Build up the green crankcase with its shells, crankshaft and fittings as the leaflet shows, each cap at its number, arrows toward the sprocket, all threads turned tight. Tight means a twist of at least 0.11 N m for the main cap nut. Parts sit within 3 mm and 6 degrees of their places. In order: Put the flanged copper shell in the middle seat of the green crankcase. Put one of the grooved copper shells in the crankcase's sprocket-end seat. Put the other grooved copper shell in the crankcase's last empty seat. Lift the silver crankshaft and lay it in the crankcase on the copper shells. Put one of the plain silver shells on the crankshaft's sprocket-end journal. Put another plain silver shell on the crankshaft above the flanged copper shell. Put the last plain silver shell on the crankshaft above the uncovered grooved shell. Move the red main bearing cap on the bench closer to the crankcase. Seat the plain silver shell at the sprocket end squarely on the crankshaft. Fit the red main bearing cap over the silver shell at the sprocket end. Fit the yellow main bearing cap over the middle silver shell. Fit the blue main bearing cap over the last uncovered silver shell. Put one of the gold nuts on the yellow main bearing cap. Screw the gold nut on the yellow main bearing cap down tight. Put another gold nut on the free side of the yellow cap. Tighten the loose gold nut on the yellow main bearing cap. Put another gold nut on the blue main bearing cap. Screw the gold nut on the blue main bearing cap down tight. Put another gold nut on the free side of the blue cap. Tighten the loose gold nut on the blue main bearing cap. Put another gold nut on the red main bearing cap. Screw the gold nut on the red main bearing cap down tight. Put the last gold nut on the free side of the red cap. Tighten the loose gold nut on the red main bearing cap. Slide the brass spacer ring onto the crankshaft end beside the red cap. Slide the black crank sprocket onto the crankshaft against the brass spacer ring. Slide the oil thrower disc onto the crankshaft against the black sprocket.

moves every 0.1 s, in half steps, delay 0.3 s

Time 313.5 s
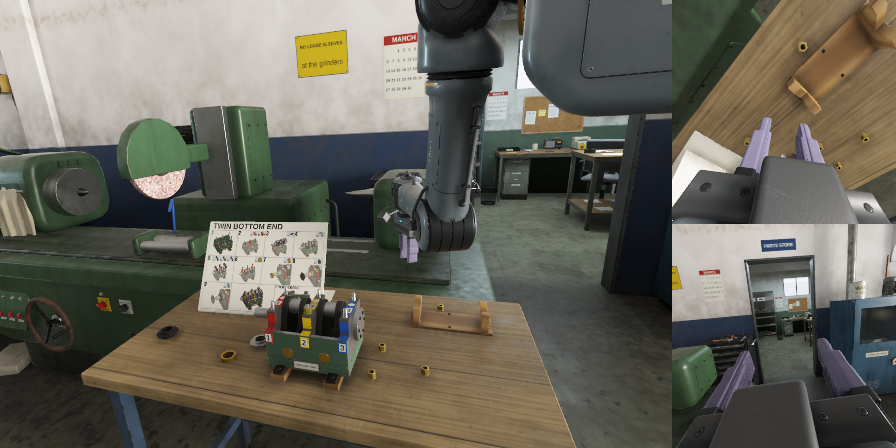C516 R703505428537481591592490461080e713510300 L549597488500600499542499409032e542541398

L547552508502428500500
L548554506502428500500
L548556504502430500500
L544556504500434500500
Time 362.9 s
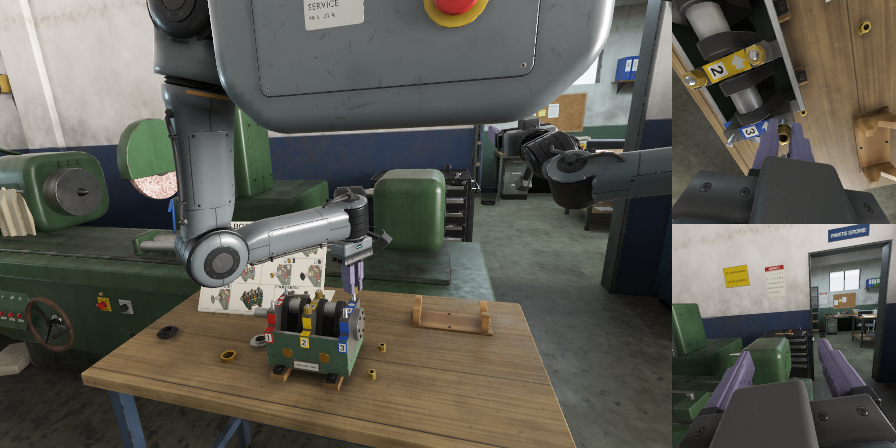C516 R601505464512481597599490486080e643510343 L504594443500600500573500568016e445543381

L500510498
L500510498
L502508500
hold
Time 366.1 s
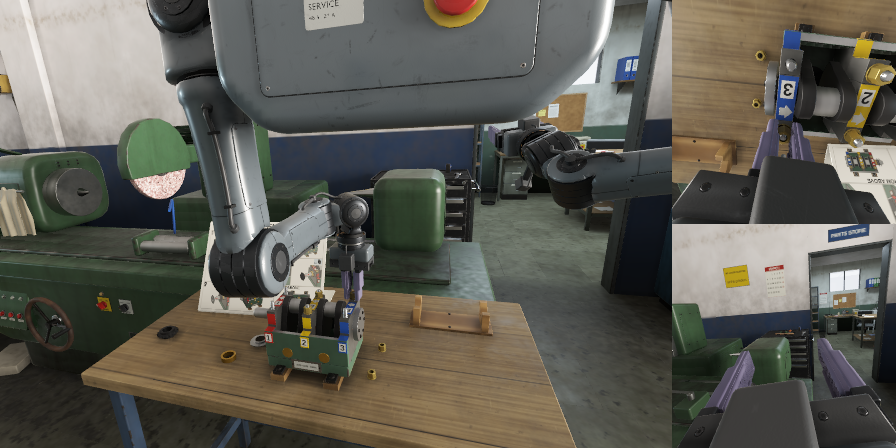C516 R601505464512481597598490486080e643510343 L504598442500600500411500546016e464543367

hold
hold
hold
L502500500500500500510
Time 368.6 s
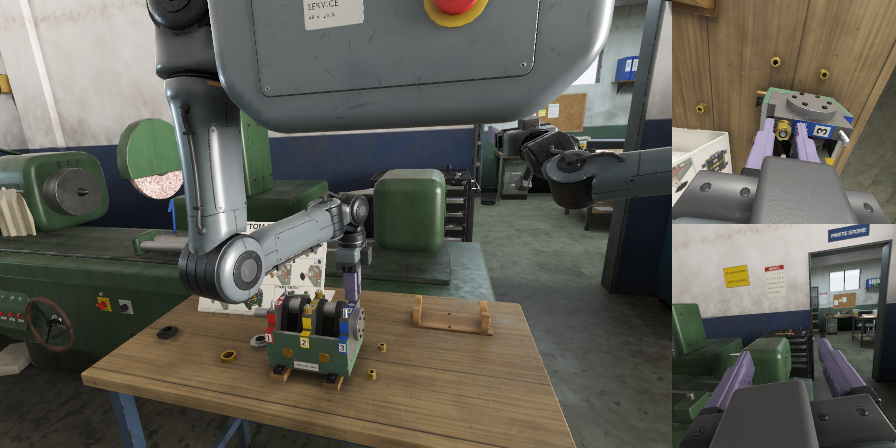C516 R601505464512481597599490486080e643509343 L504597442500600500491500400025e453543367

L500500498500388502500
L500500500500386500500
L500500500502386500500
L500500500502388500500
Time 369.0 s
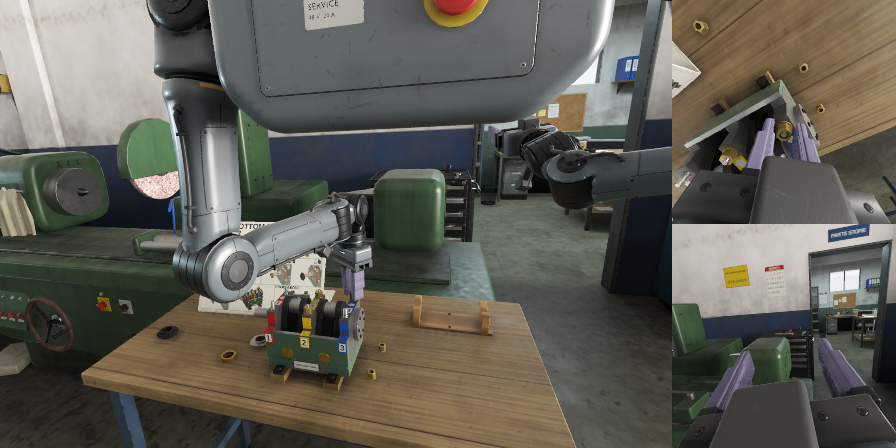C516 R601505464512481597599490486080e643509343 L504597443500600500563500422025e450543369

L500500500500388500500
L500500500500388500500
L500502502500388500500
L500504500500386500500
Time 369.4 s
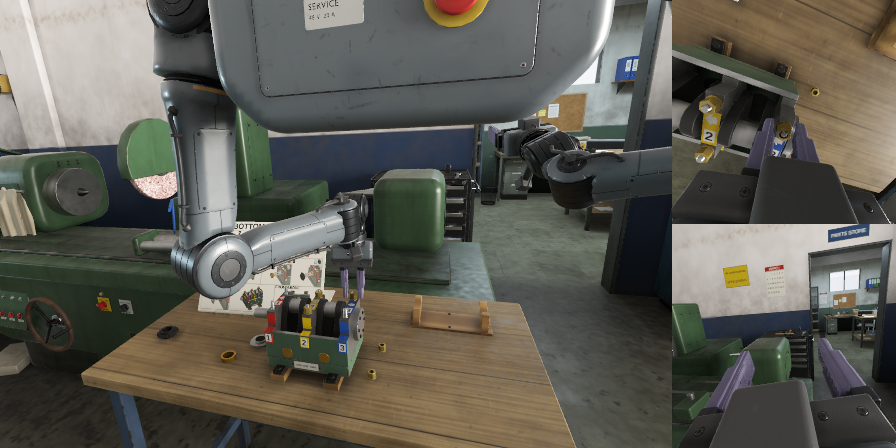C516 R601505464512481597599490486080e643509343 L504597442500600500600500509025e448543374

L502504500500412500500
L500502500500460500500
hold
L500500500500500500500
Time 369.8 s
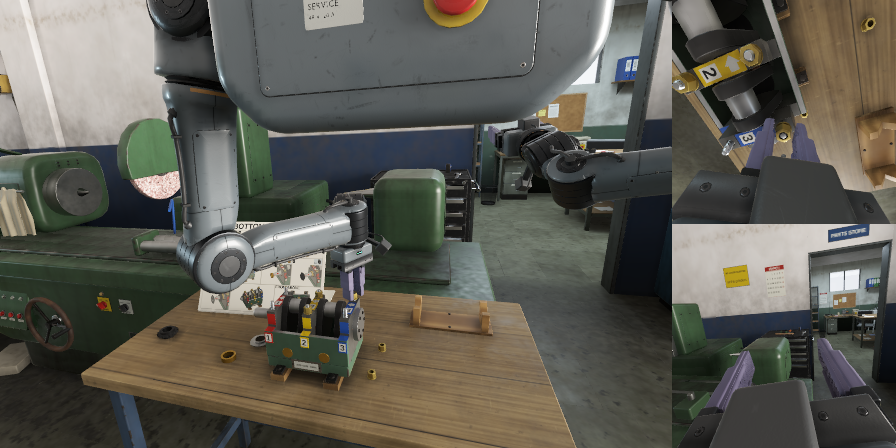C516 R601505464512481597598490486080e643510343 L504598442500600500559500581025e448543379

hold
L500500500500500500475
hold
hold
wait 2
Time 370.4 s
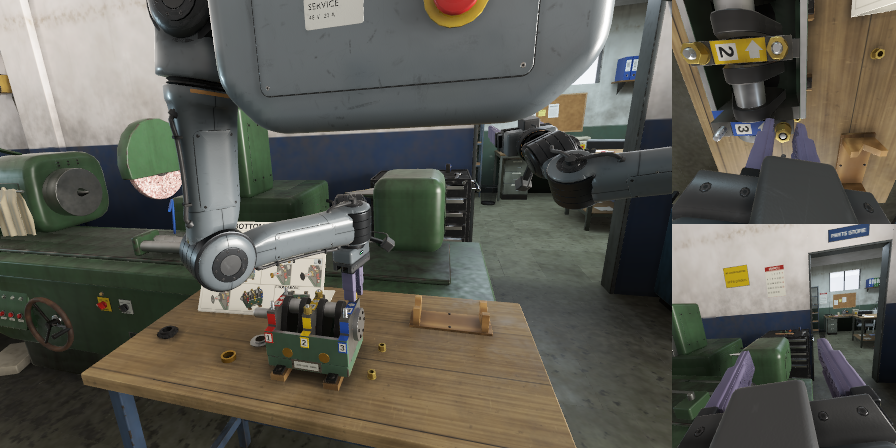C516 R601505464512481597599490486080e643509343 L504598443501600500551500586025e448543379

hold
L500500500500526500500
L500500500500572500500
L500500500500604500500
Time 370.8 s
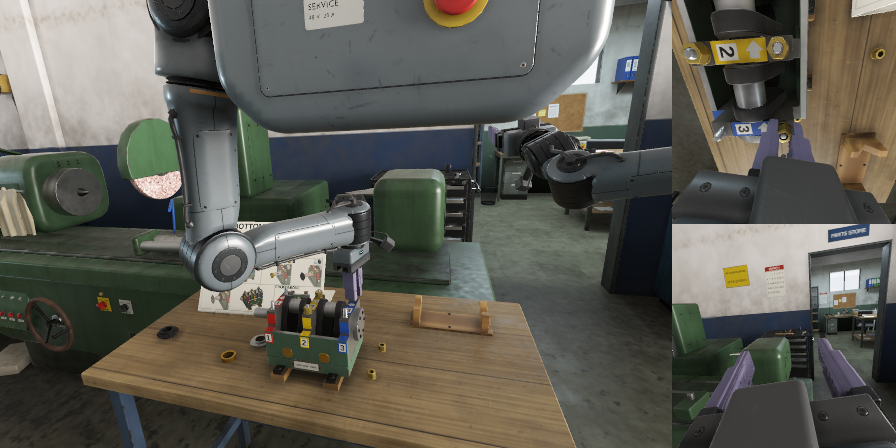C516 R601505464512481597599490486080e643509343 L504598442501600500551500586016e448543379

L500500500500612500500
L500500500500614500500
L500500500500614500500
L500500500498612500500
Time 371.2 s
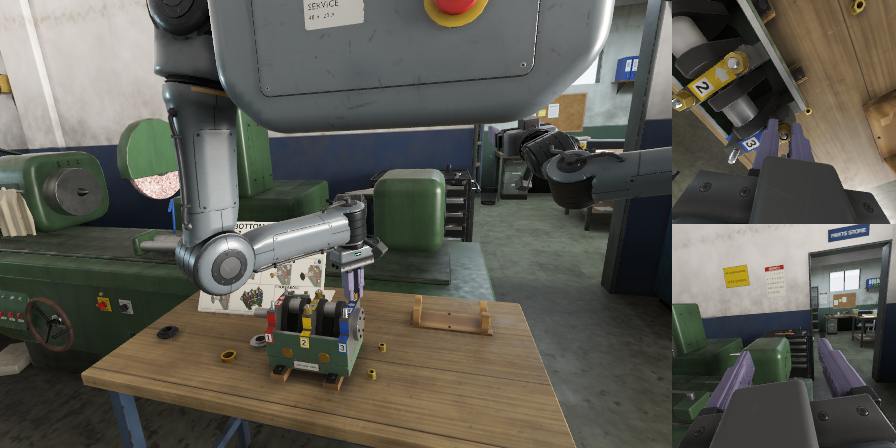C516 R601505464512481597599490486080e643509343 L504598443500600500594500534016e448543374

L500500500498612500500
L500500500500612500500
L500500500500614500500
L500500500498614500500
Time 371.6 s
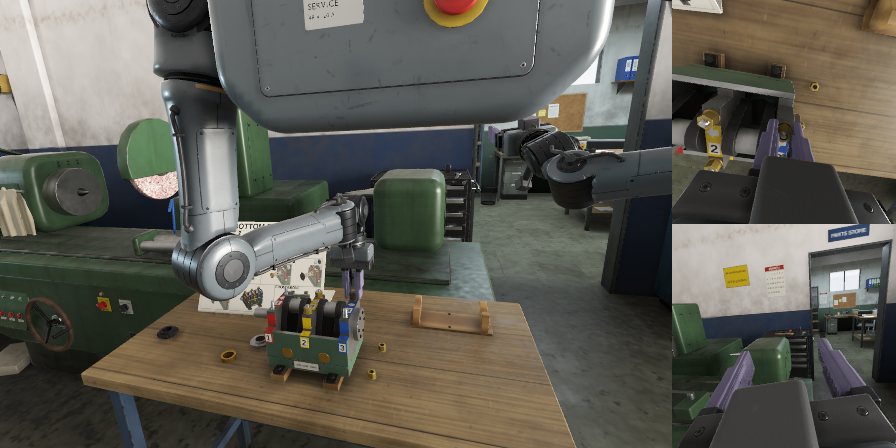C516 R601505464512481597599490486080e643509343 L504598443500600500591500459016e450543371

L500500500498612500500
L500500500500612500500
L500500500500612500500
L500500500498612500500
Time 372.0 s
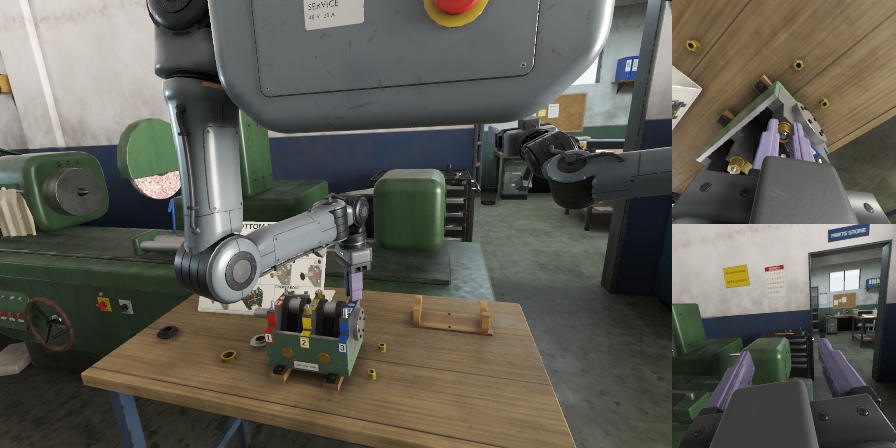C516 R601505464512481597599490486080e643509343 L504598443500600500517500401016e453543367

L500500500498614500500e514500502
L500500500498614500500
L500500500498614500500
L500500500500612500500
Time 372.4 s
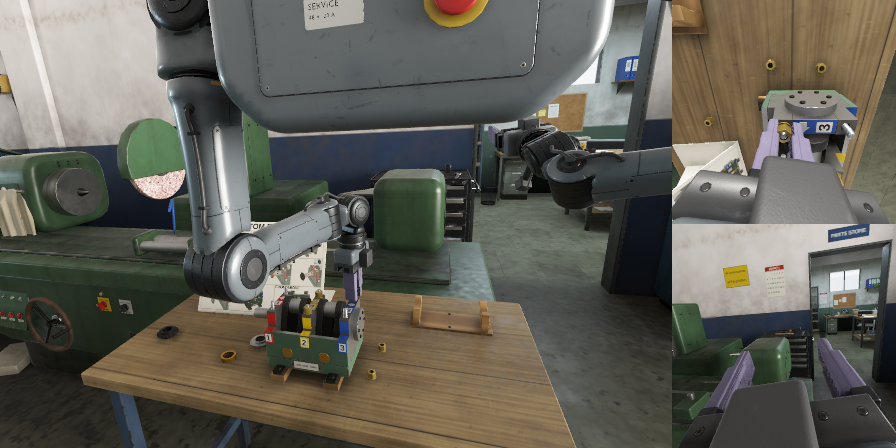C516 R601505464512481597599490486080e643509343 L504598442500600500444500417016e456543366

L500500502500612500500
L500500502498612500500
L500500500498612500500
L500500500500614500500
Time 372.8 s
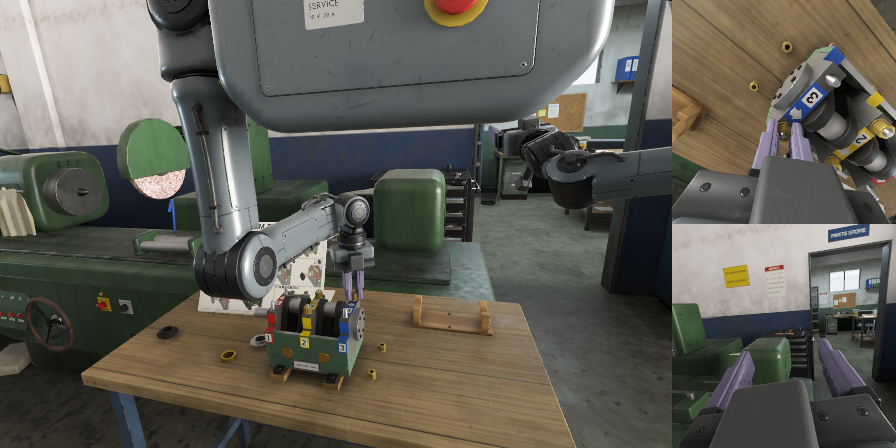C516 R601505464512481597599490486080e643509343 L504598442500600500400500501016e461543367

L500500500500614500500
L500500500498586500500
L500500500500540502500
L500500500500510502500
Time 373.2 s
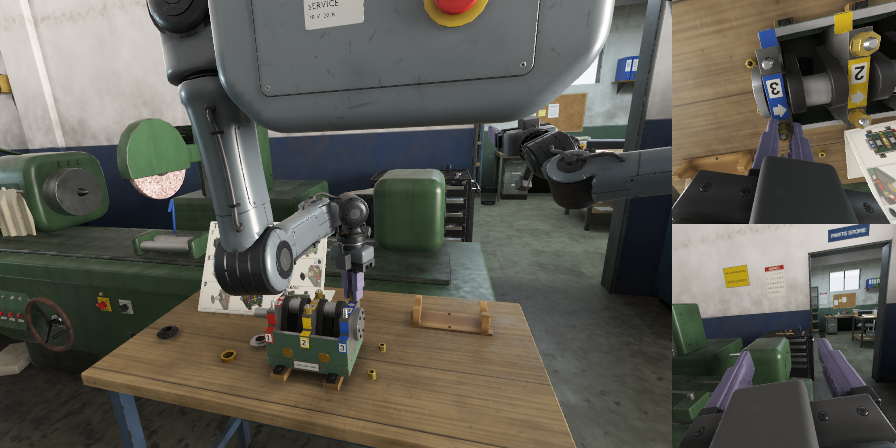C516 R601505464512481597598490486080e643509343 L504598442500600500436500577016e467543369

hold
hold
L500500500500500500510
L500498500500500500509
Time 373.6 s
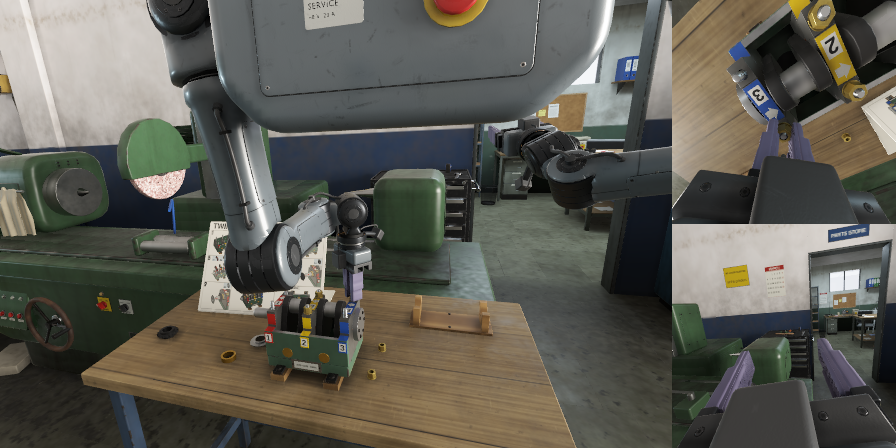C516 R601505464512481597599490486080e643509343 L504598443500600500451500587016e468543370

hold
hold
L500498500500474500500
L500496500500426500500
L500496500500396500500
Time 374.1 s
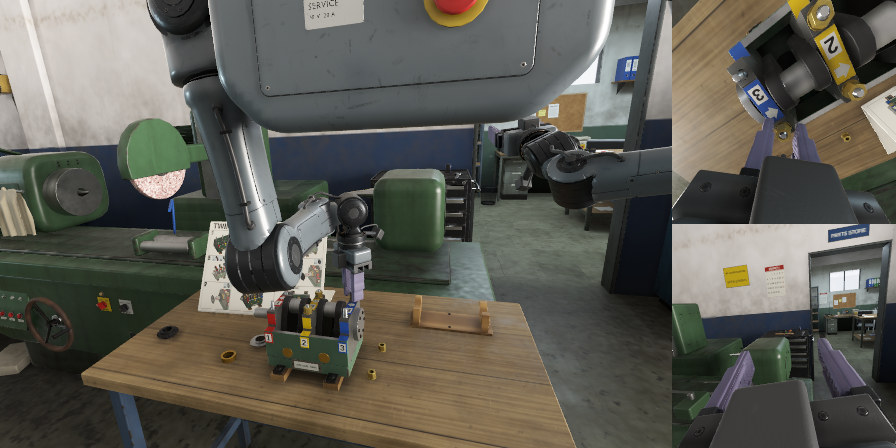C516 R601505464512481597599490486080e643509343 L504598443500600500452500587025e469543370

L500496500500388500500
L500498500502386500500
L500500500502386500500
L498500500500388500500
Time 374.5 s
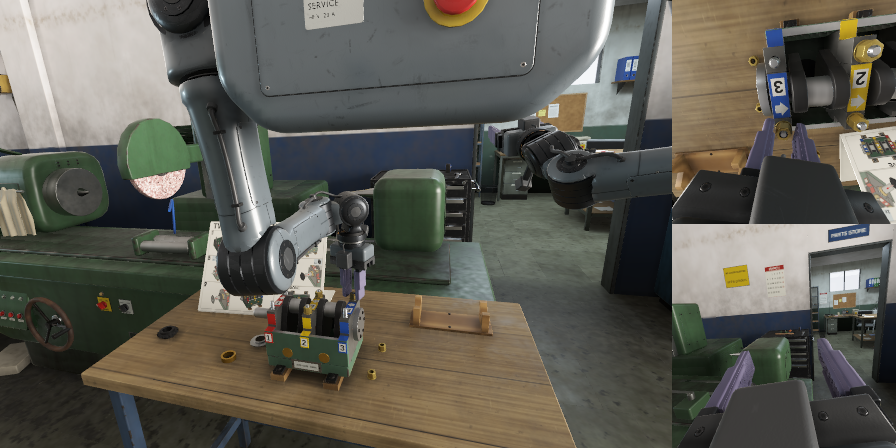C516 R601505464512481597599490486080e643509343 L504597443500600500407500536025e465543368

L500500500500388500500
L502500500502388502500
L500500500502388502500
L500500500502388500500
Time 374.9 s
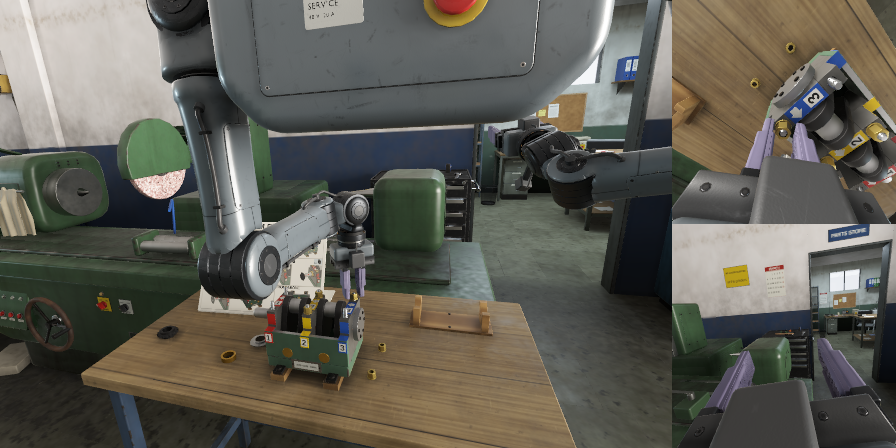C516 R601505464512481597599490486080e643509343 L504597443500600500413500451025e459543366

L500500500500386500500
L500500500500386500500
L500500502502388500500
L500500500502388500500
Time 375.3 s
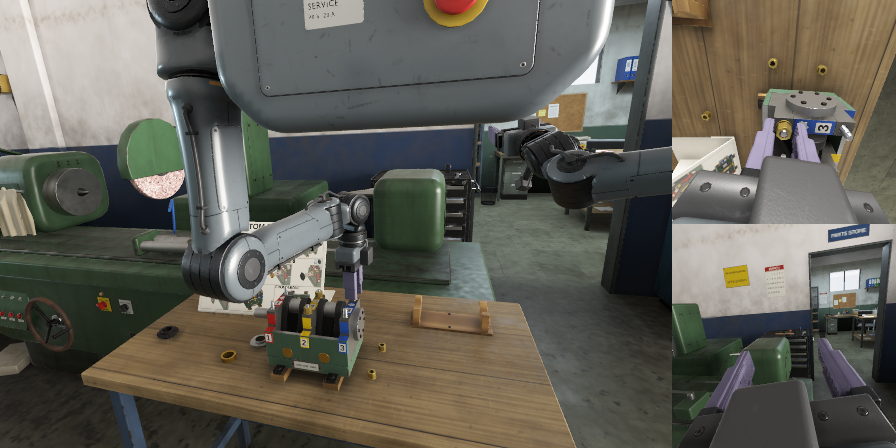C516 R601505464512481597599490486080e643509343 L504597442500600500470500405025e455543367

L500500500502388500500
L500500500500388500500
L498500500500386500500
L500500500500386500500
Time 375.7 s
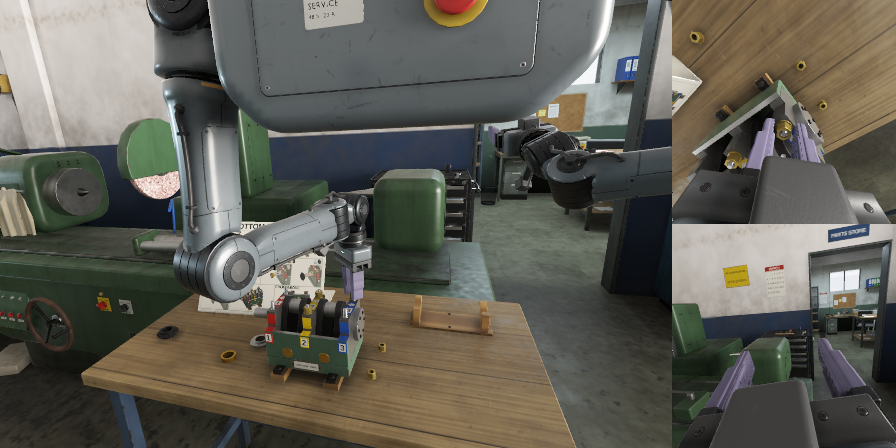C516 R601505464512481597599490486080e643509343 L504597443500600500563500422025e451543369

L500500500500388500500
L500500502500388502500
L500500500500388502500
L500500500502386500500
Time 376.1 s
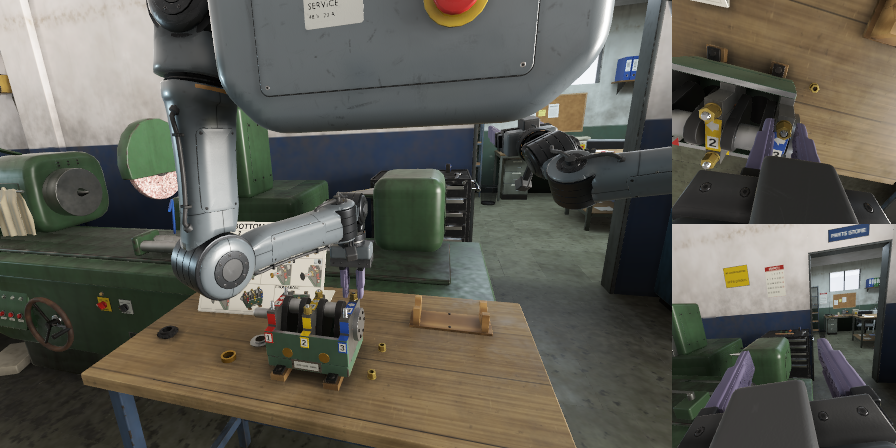C516 R601505464512481597599490486080e643509343 L504597443501600500599499488025e449543371

L500504500502388500500
L500504500500414500500e500500528
L500502500500460500500
L500500500500490500500
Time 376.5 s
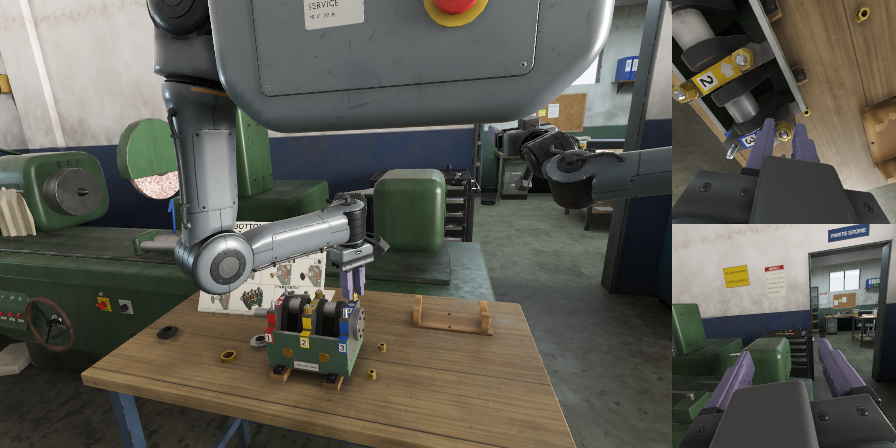C516 R601505464512481597599490486080e643509343 L504597443500600500566500575025e448543377

hold
hold
L500500502500502502475
hold
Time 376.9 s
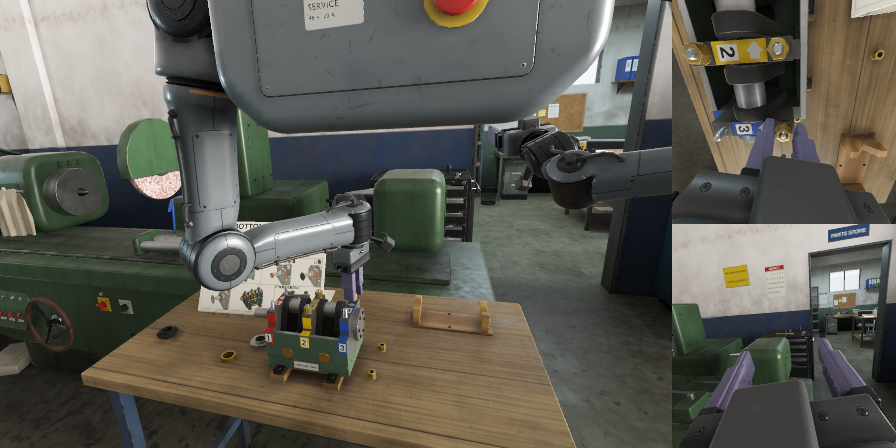C516 R601505464512481597599490486080e643510343 L504598442500600500551500586025e448543379

L500500500500500500500
hold
hold
hold
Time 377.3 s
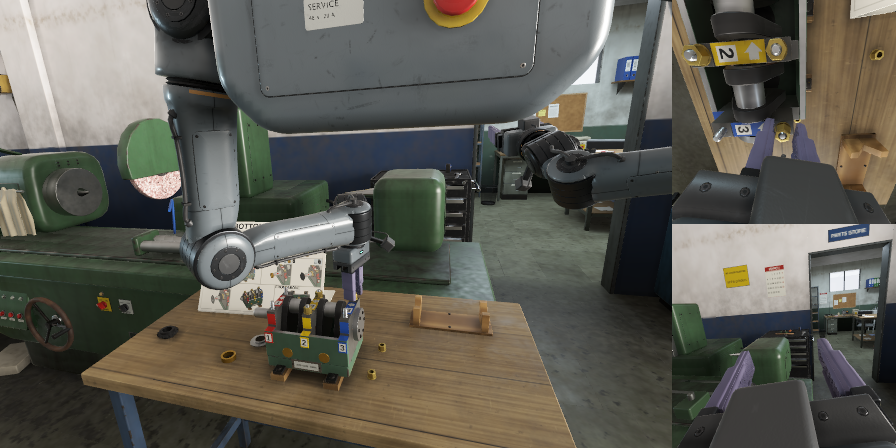C516 R601505464512481597599490486080e643510343 L504598443500600500551500586023e447543380

L500500500500526500500
L502500500500572500500
L502500500500604500500
L500500500498612500500
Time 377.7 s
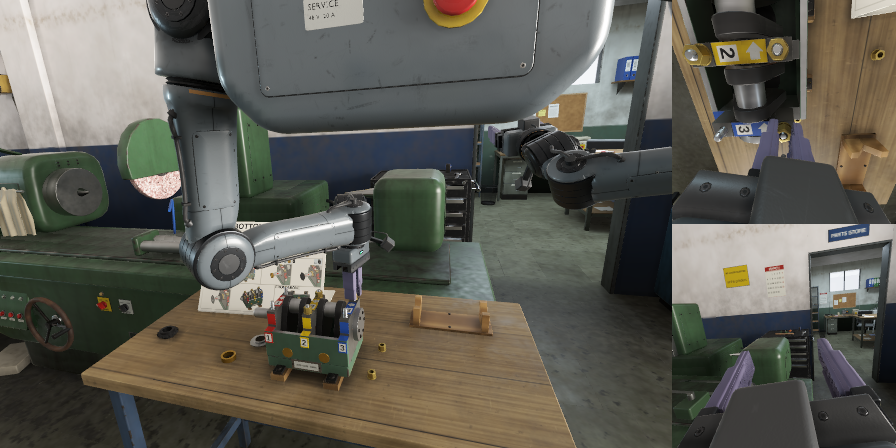C516 R601505464512481597599490486080e643510343 L504598443500600500554500584016e447543380

L500500498498612500500
L500500498498612500500
L500500498498614500500
L500500498498614500500
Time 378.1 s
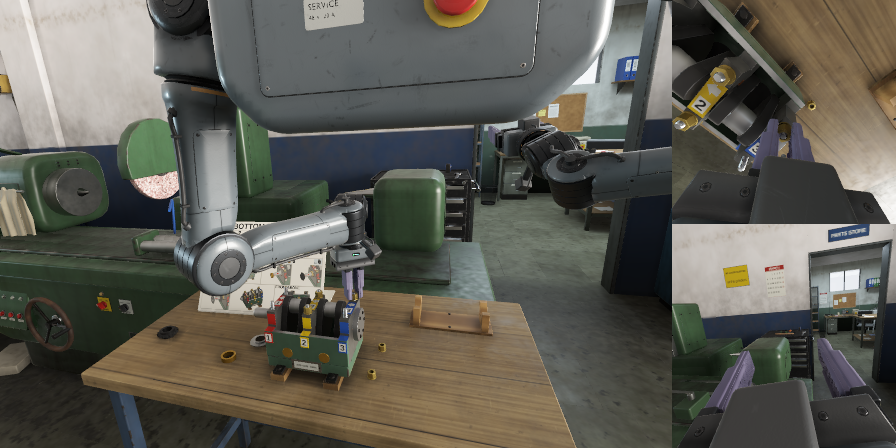C516 R601505464512481597599490486080e643510343 L504598443500600500599500512016e448543374

L498500498498612500500
L498500500498612500500
L498500500498612502500
L498500500498612502500
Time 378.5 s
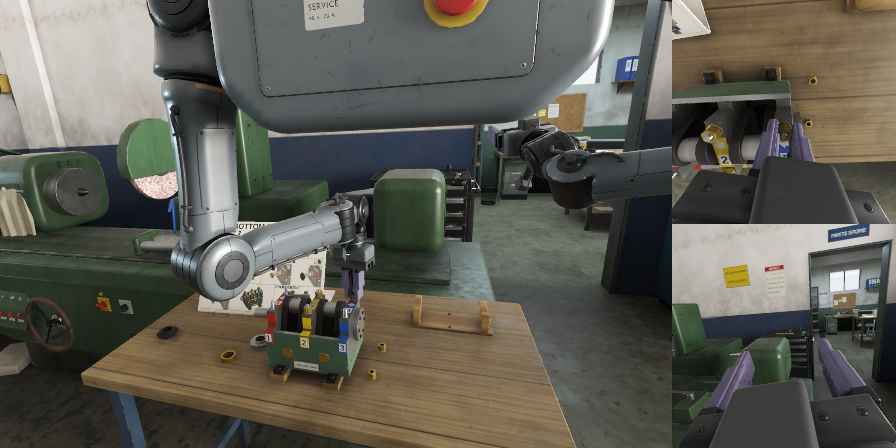C516 R601505464512481597598490486080e643509343 L504598443500600501573500432016e450543369

L498500500498614502500
L498500500498614500500
L498500502498612500500
L498500502498612502500
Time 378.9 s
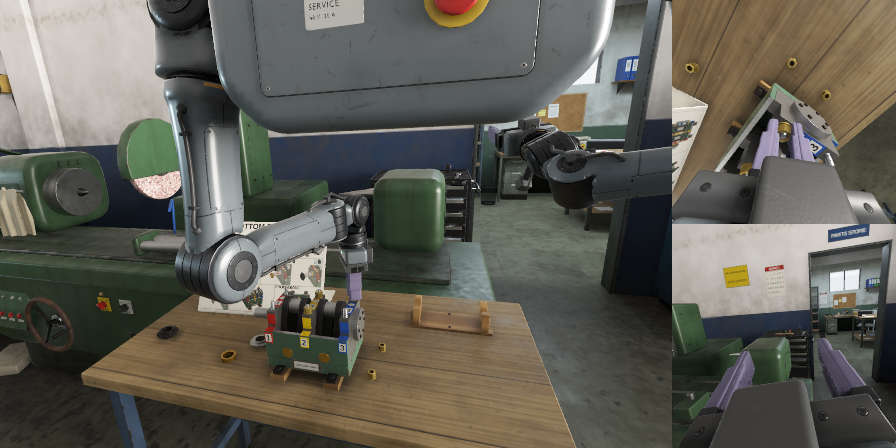C516 R601505464512481597598490486080e643510343 L504598443500600500495500400016e453543367

L498500502498614500500
L498500502500612500500
L498500502500612500500
L498500502498612500500
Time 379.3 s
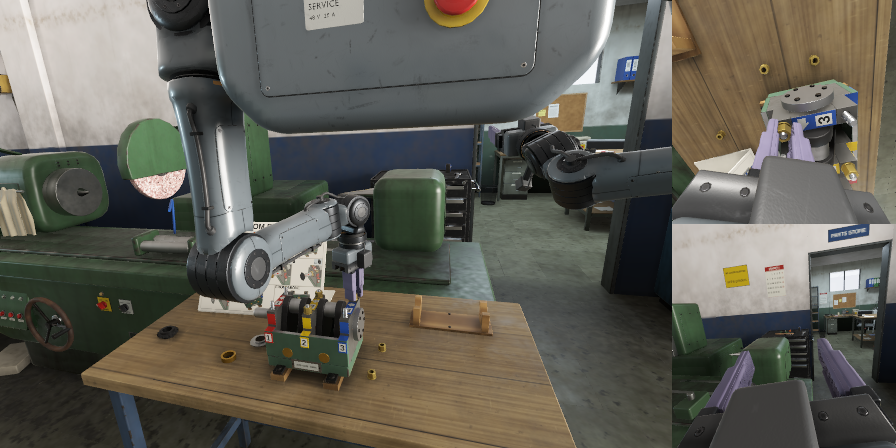C516 R601505464512481597598490486080e643510343 L504598442500600500420500440016e458543366

L499500504500612500500
L499500504500612500500
L500500502498612500500
L500500502498612500500
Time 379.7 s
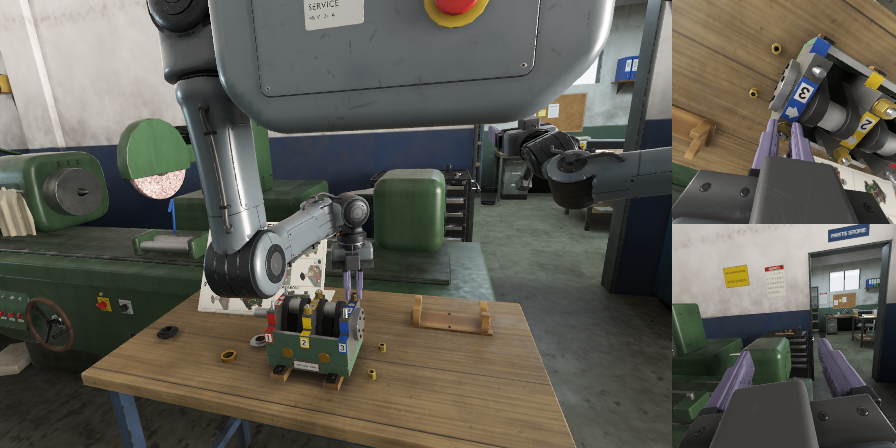C516 R601505464512481597598490486080e643510343 L504598442500600500401500512016e462543367

L500500502500588500500
L500500502500542500500
hold
hold
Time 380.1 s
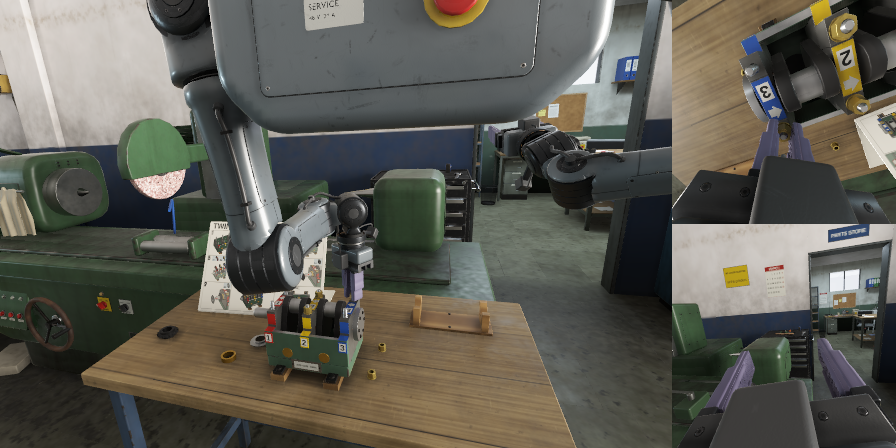C516 R601505464512481597598490486080e643510343 L504598442500600500443500582016e469543370

hold
hold
L502500502500500500510
L502498502500500500509
Le496500497
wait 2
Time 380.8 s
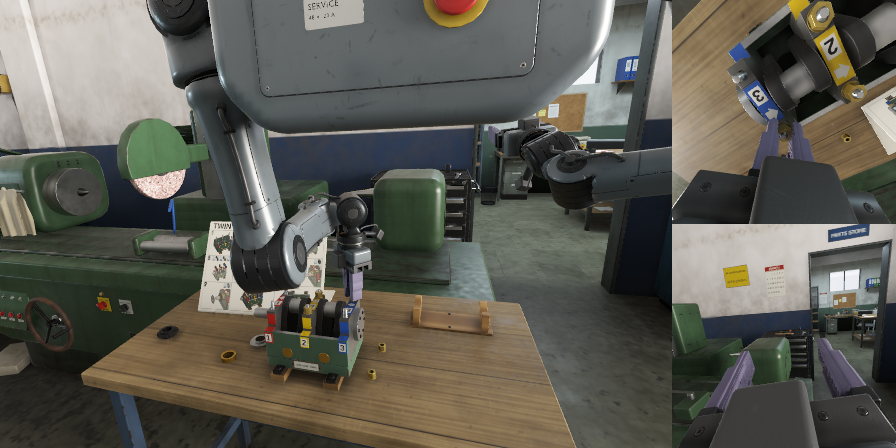C516 R601505464512481597599490486080e643510343 L504598442500600500452500588016e470543370

hold
L498500498500474500500
L498496500500426500500
L500496500500396500500
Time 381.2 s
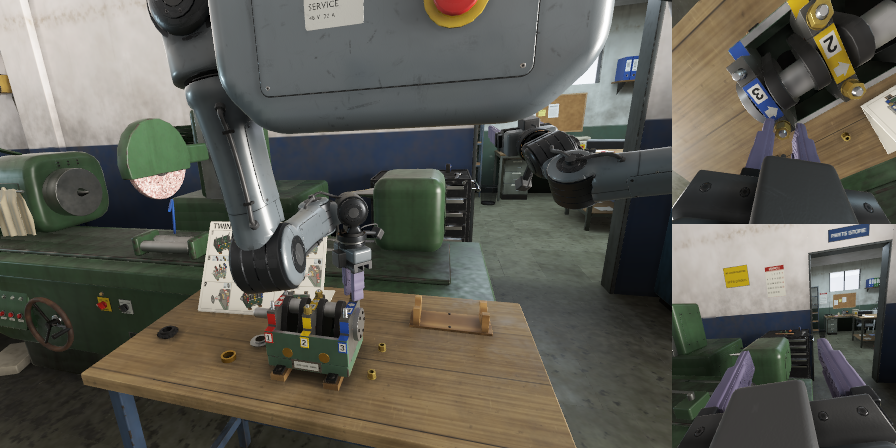C516 R601505464512481597598490486080e643510343 L504598443500600500452500587025e470543370

L502498498500388500500
L500500500502386500500
L500500500502386502500
L498500500502388502500
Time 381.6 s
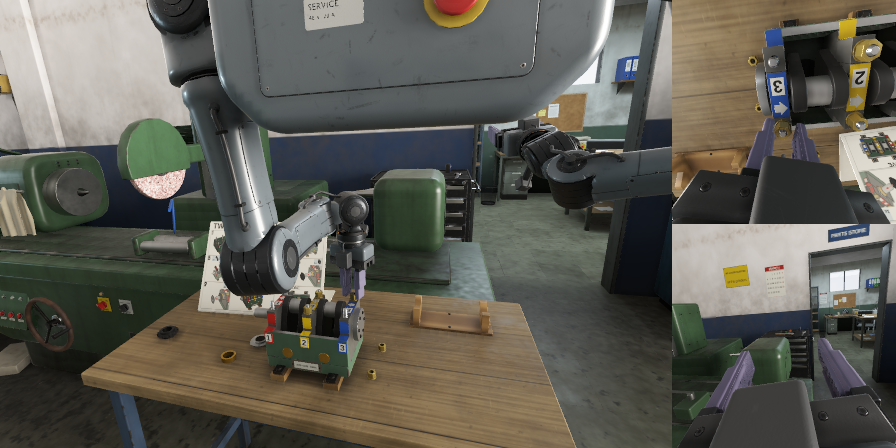C516 R601505464512481597599490486080e643510343 L504597443500600499407500536025e466543368

L500500500502388500500
L500500500502386500500
L500500500502386500500
L500500500502388500500
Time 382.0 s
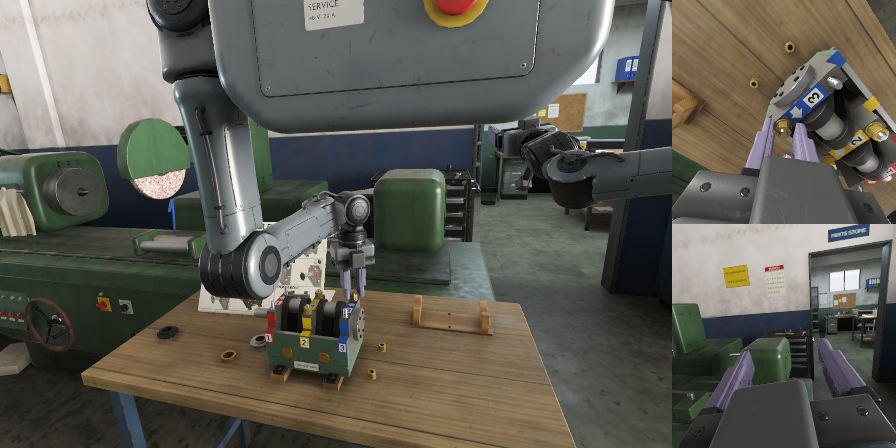C516 R601505464512481597599490486080e643509343 L504597443499600500408499462025e461543367

L500500500500388500500
L500500500500388500500
L500500500502388500500
L500500500502388500500
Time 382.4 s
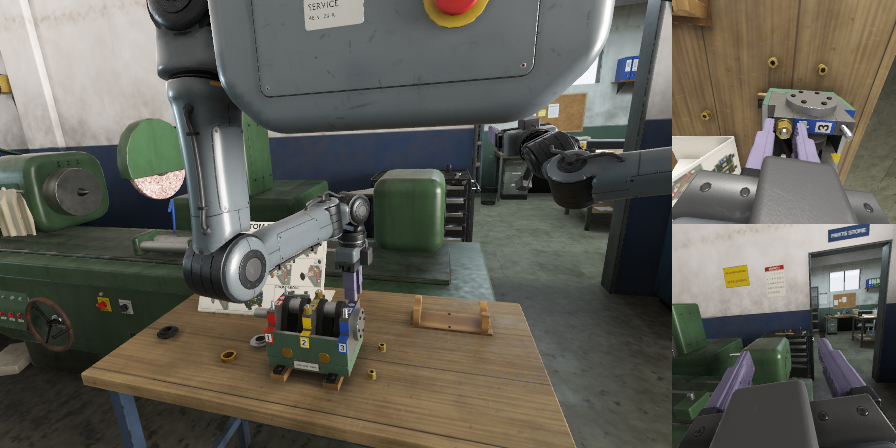C516 R601505464512481597599490486080e643510343 L504597443500600500481500402025e455543367

L500498500502388500500
L502498502502388500500
L500500502500386500500
L500502500500386500500
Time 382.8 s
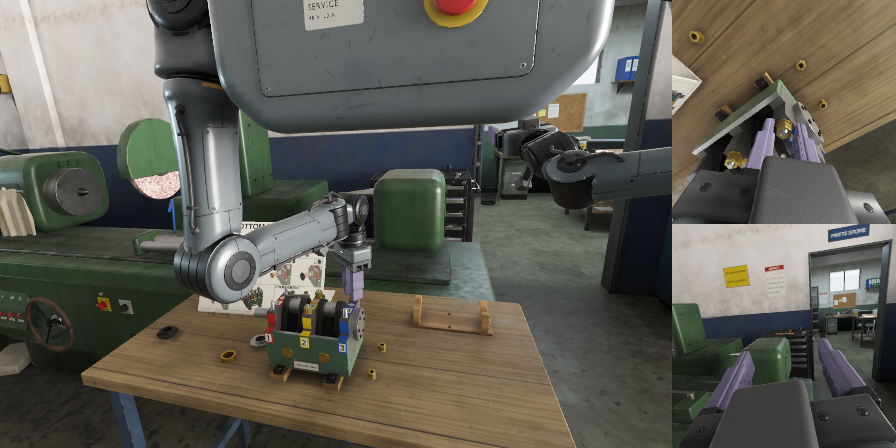C516 R601505464512481597599490486080e643510343 L504597443500600500554500416025e452543368

L500500500500386500500
L500500500500388500500
L500500500500388502500
L500502500502388502500
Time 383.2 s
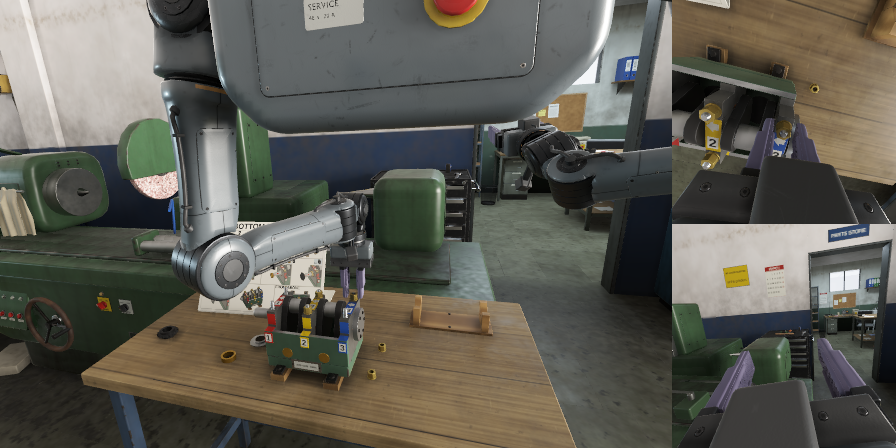C516 R601505464512481597598490486080e643510343 L504597443500600500599500488025e449543371

L500504500502388500500
L500504500500414500500
L500502500500458500500
hold
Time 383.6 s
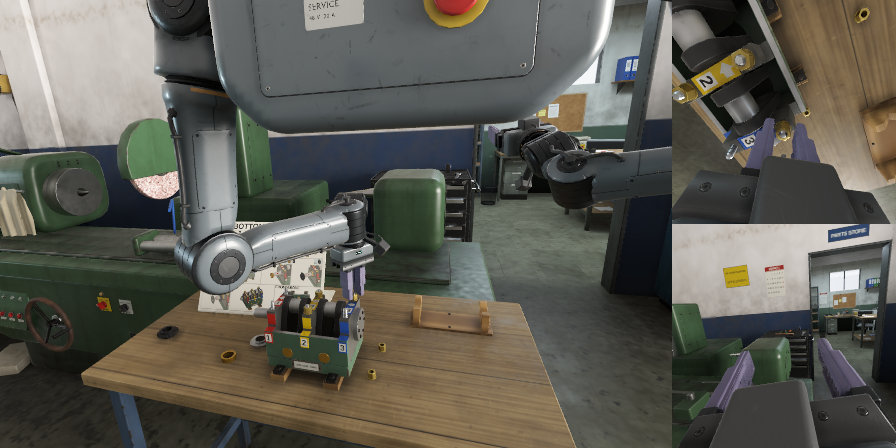C516 R601505464512481597598490486080e643510343 L504597443500600500574500568025e447543376

hold
hold
L500500500500502500475
hold
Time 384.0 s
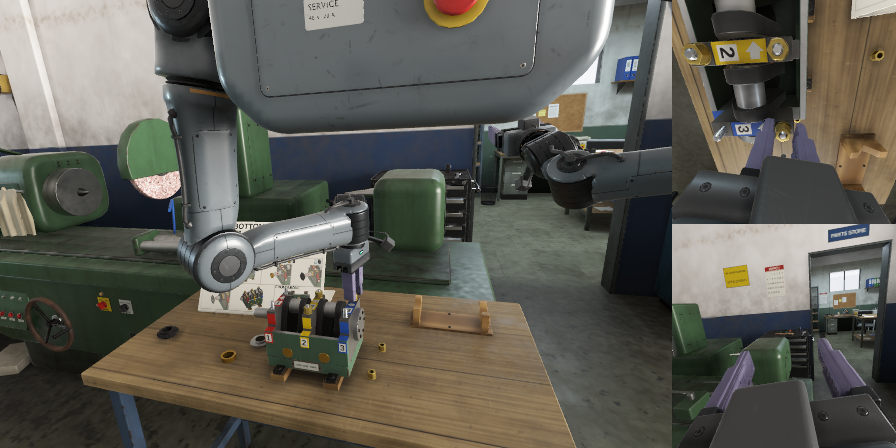C516 R601505464512481597599490486080e643510343 L504598443500600500551500586025e448543378

hold
hold
hold
hold
L500498500500526500500
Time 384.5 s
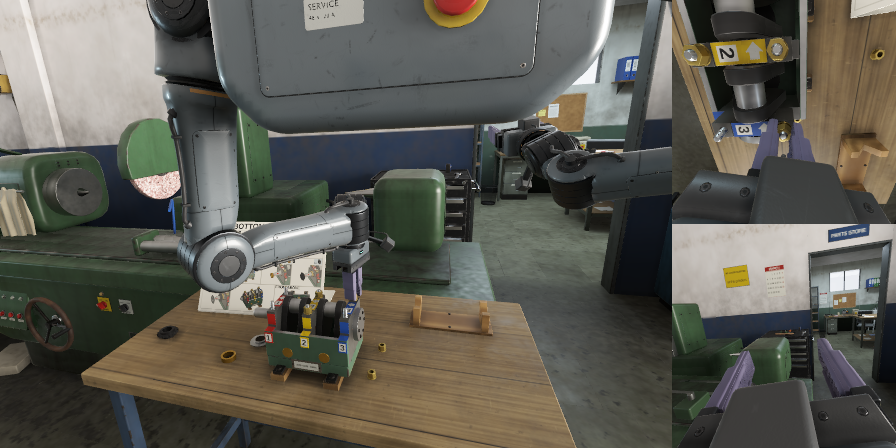C516 R601505464512481597599490486080e643510343 L504598443500600500551500586017e448543378

L500498500500572500500
L500500500498602500500
L500500500498612500500
L500500500498614500500
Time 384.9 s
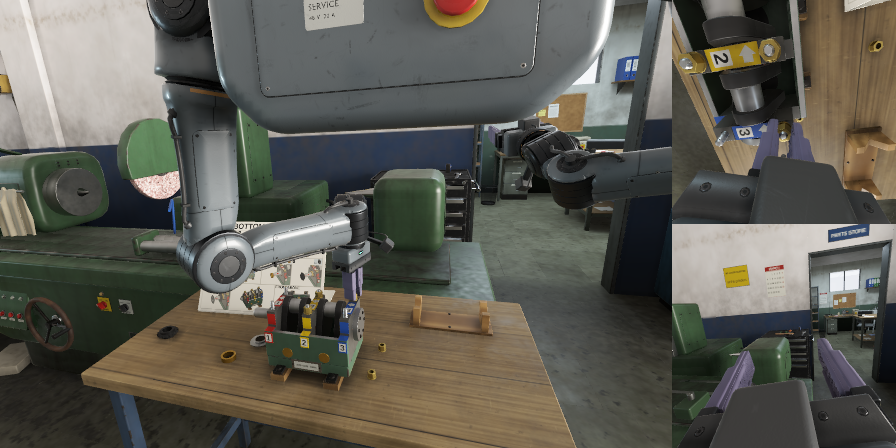C516 R601505464512481597599490486080e643510343 L504598443500600500572500570016e448543376

L500500500498612500500
L500500500498612500500
L498500500498614500500
L498500500498614500500
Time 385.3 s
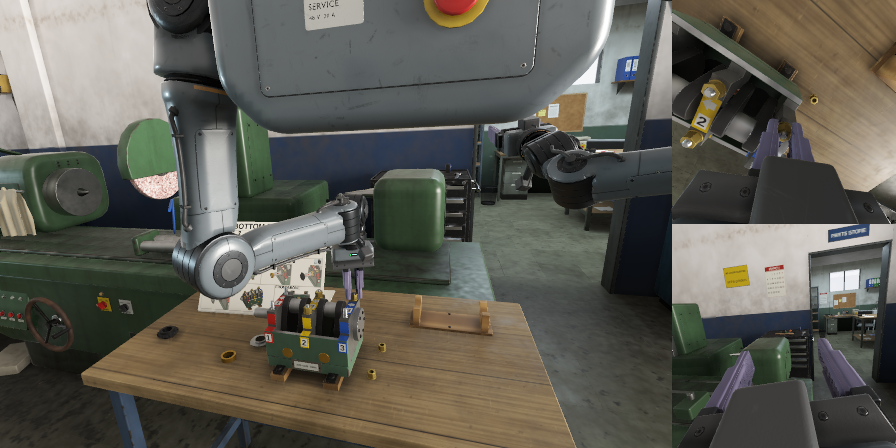C516 R601505464512481597599490486080e643509343 L504598443500600500600500501016e449543372

L498500500498612500500
L498500500498612500500
L498500500498612500500
L498500500498612500500
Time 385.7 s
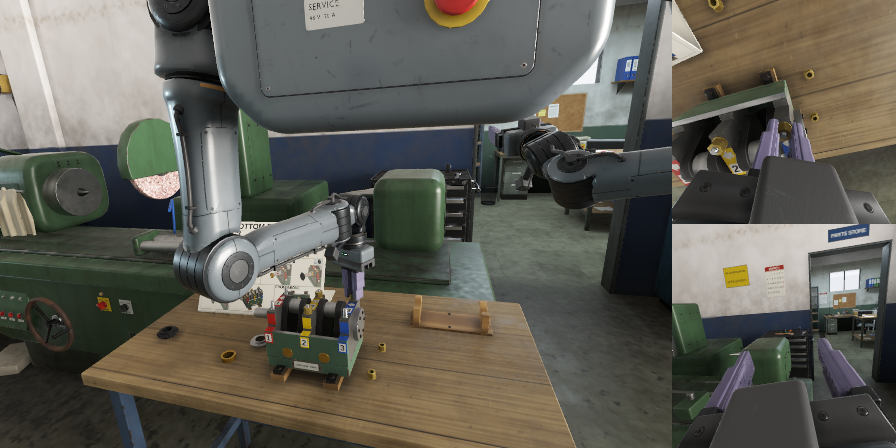C516 R601505464512481597598490486080e643510343 L504598443500600500565500424016e451543369

L498500502498614500500
L498500502500614500500e512500500
L498500502500612500500
L498500502498612500500
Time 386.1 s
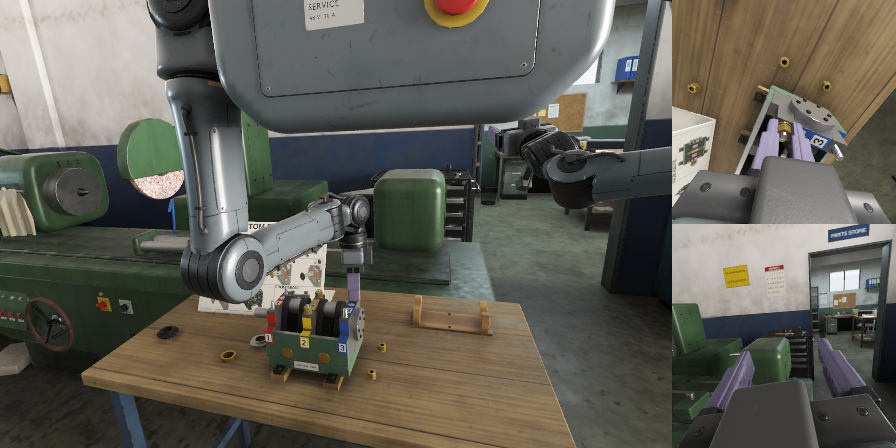C516 R601505464512481597598490486080e643510343 L504598442500600500484500401016e455543367

L498500502498612500500
L497500504500612500500
L497500504500614500500
L497500504500614500500
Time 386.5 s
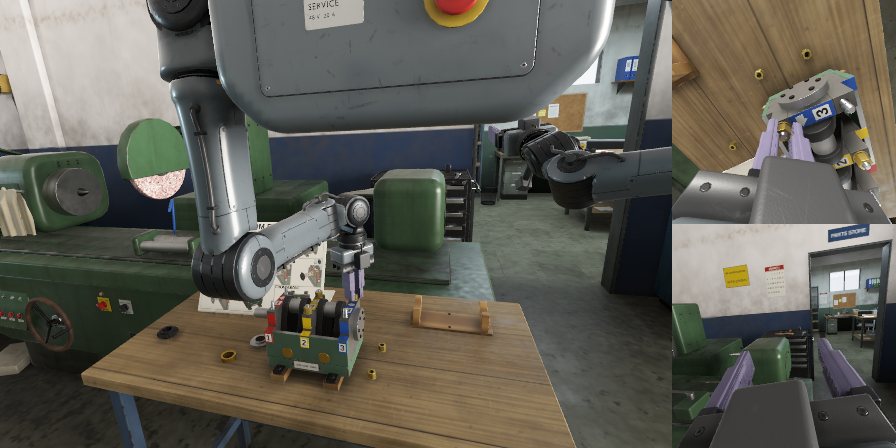C516 R601505464512481597598490486080e643510343 L504598442500600500414500449016e458543366

L499500504500612500500
L499500504498612500500
L499500504498612500500
L500500502500588500500e513498508
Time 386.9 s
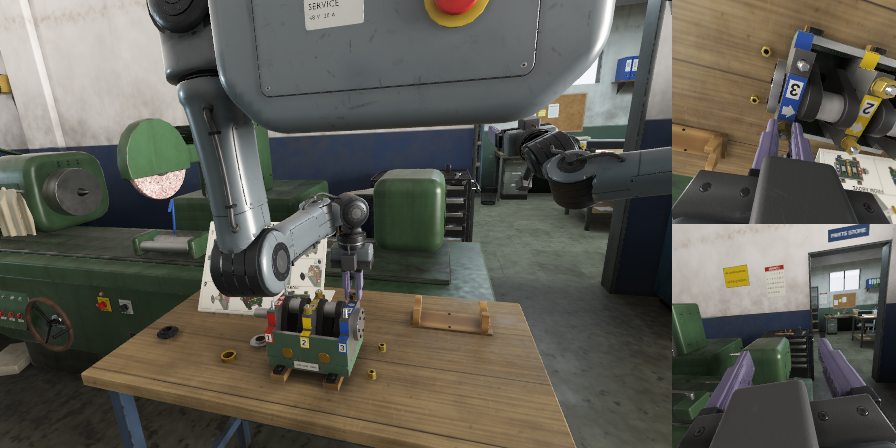C516 R601505464512481597598490486080e643510343 L504598442500600500406500533016e464543368

L500500502500540500500
L502500502500510500500
hold
hold
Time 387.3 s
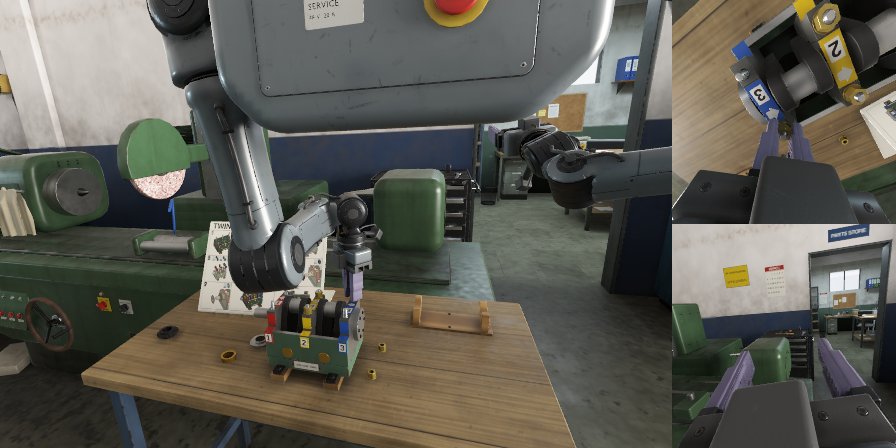C516 R601505464512481597599490486080e643509343 L504598442500600500451500587016e470543370

L500498502500498500510
L500498502500498500509
hold
hold
hold
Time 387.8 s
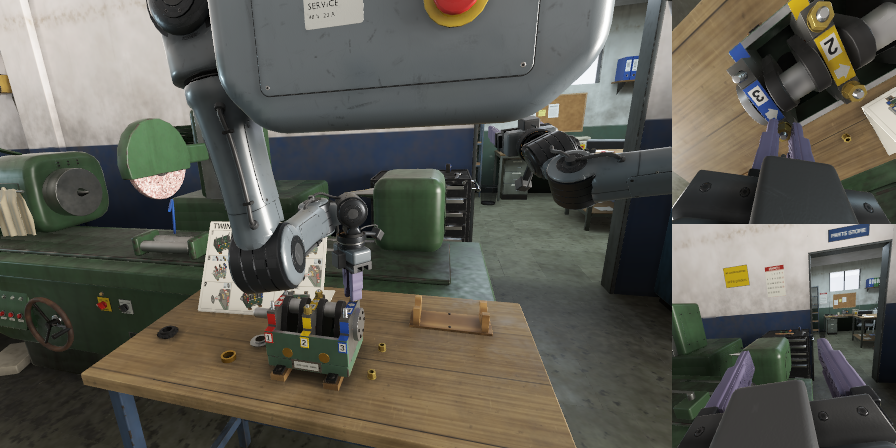C516 R601505464512481597599490486080e643509343 L504598442500600500452500587016e470543370

hold
L500498500500474500500
L500496500500428500500
L500496498500396500500
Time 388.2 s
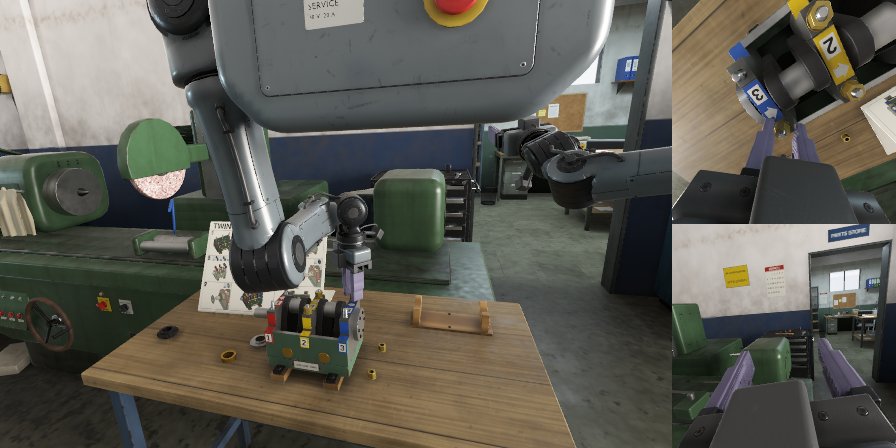C516 R601505464512481597599490486080e643509343 L504598443500600500451500587025e470542370

L500498498502388500500
L500498500502386500500
L500500500502386500500
L500500500500388500500
